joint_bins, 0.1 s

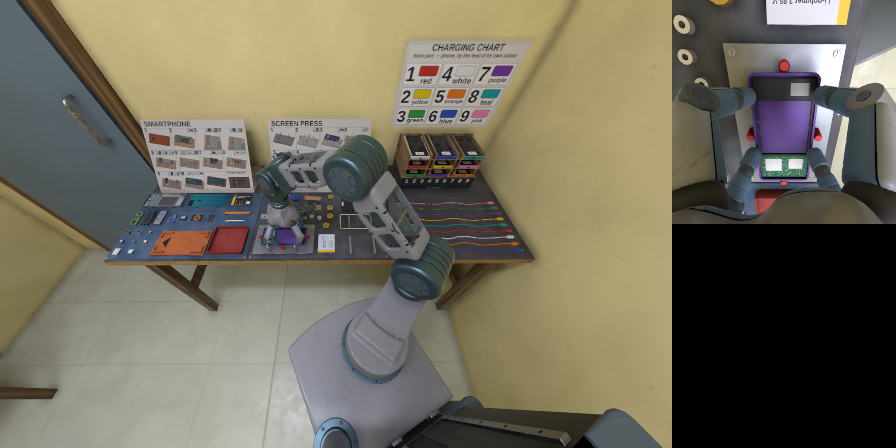R joints 64 -94 37 89 0 54 -79, 515 70 47, 0 0 -100, -33 94 0, 92, tips 0 -55 157, 56 0 158, 0 56 157, -55 0 158. Torso joints 533. Base. Head -27 52. Camera 7 130 715, 55 -28 -79, -45 -89 0

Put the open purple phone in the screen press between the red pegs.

128 128 129 128 128 126 128 123 128 128 128 128 128 128 128 128 128 128 128 128 128 128 128 128 128 128
